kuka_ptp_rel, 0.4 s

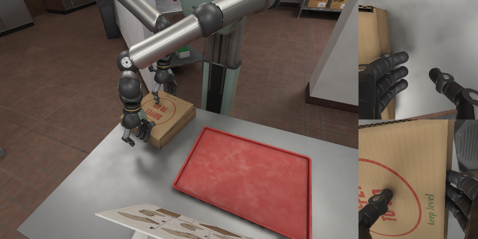R joints 101 12 -120 114 -61 -7 12, 434 -36 961, 11 0 -99, -99 5 -11, 72, tips 0 -46 145, 23 44 147, 0 44 147, -23 44 147. L joints 88 -9 -126 35 -62 23 -41, 689 29 934, 9 -1 -100, 99 -5 9, 29, tips 0 25 145, 23 -22 146, 0 -22 147, -23 -22 146. Torso joints 842. Base. Camera 1025 495 1526, -59 -45 -67, -58 81 -3

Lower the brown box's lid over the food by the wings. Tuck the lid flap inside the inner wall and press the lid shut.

R: PTP_REL {A1 -0.54, A2 -0.13, A3 0.51, A4 0.89, A5 -0.52, A6 1.55, A7 0.64}
R: GRIP(60.3)
R: SET_thumb({thumb_x 0.0, thumb_y 9.1, thumb_z -0.8})
R: SET_middle({middle_x 0.0, middle_y 1.0, middle_z -1.0})
R: SET_ring({ring_x 0.0, ring_y 1.8, ring_z -0.7})
L: PTP_REL {A1 0.23, A2 0.40, A3 0.47, A4 0.90, A5 -0.08, A6 -0.59, A7 0.24}
L: GRIP(32.3)
L: SET_middle({middle_x 0.0, middle_y -1.0, middle_z -0.5})
